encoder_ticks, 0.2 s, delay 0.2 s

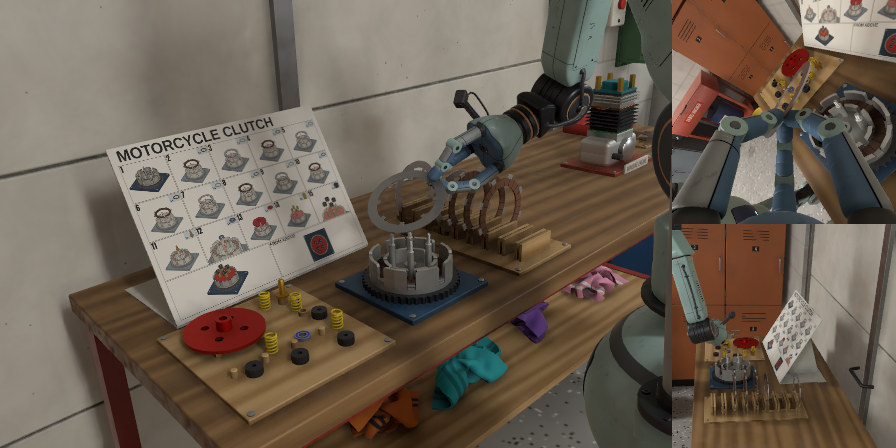R joints 35 29 125 67 78 2, 386 -11 1039, 28 88 -38, 18 -44 -88, 0, tips 0 -8 147, 5 4 146, -6 4 145. Torso joints 306. Base. Camera -214 694 1334, 72 -59 -37, -65 -75 -6
2449,2383,3466,2816,2934,2071,0,0,-8,147,5,4,146,-6,4,145,306,0,0,2048

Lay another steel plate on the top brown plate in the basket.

2504,2467,3600,3073,2940,2037,6,0,7,137,-12,-7,133,10,-6,133,306,0,0,2048
